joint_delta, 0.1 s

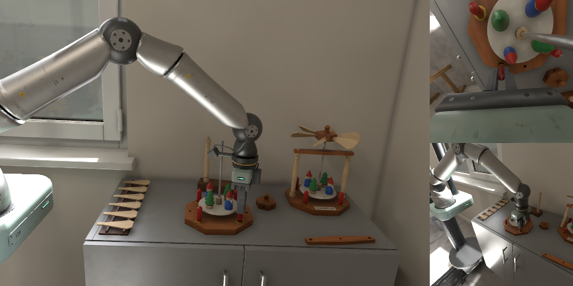R joints -17 51 -5 77 5 51 25, 648 143 62, 0 0 -100, 26 97 0, 13. Torso joints 524. Camera 522 -693 492, 5 96 -29, 100 -4 5

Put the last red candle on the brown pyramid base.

R500504500500500496500487
